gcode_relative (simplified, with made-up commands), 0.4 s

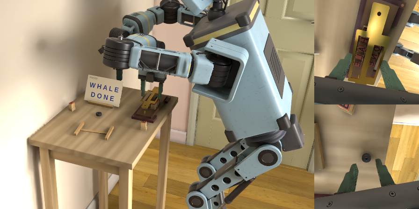R 545 -51 59, 0 -1 -100, 29 -96 1, 39. L 351 66 74, 1 0 -100, -100 -5 -1, 62. Base. Camera -129 1587 863, 25 -85 -46, -95 -31 5

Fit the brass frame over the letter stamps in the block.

T2 G91 G1 X-0.9 Y-12.6 Z-10.9 A0.2 B0.1 C-3.1 S54.1
